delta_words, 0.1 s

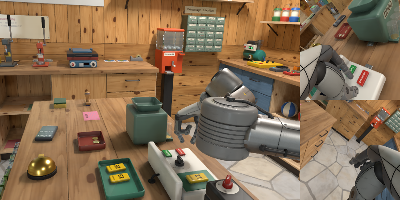R 580 108 912, 0 100 0, -29 0 96, 104, tips 9 -10 133, 25 112 135, 7 113 135, -11 113 131. L 143 386 850, 3 100 -1, 96 -4 -27, 9, tips 16 -33 134, 17 -68 136, 7 -47 81, -11 -44 71. Camera 1384, 1 28 96, 100 -4 0

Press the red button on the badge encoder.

R right 0 tipaway 0 L right 3 down 6 away 7 tipaway 1 ccw 1 tipleft 2 close 1t500500500i500500499m499500499r500500500
